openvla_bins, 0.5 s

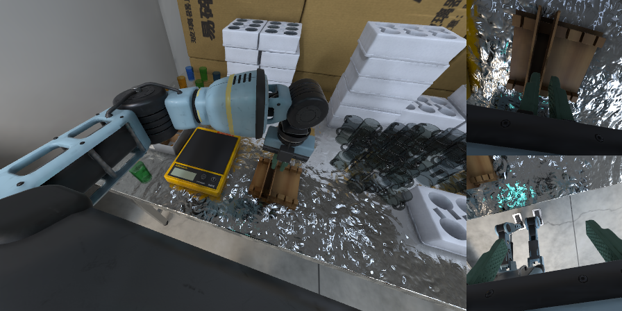R 303 70 134, 0 62 79, 95 24 -19, 110. L 134 29 461, -1 61 79, 94 28 -21, 14. Base. Head 18 52. Camera 472, 0 -62 -79

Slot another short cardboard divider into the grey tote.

128 128 128 128 128 128 255 127 146 150 128 129 129 32 128 128 128 128 128
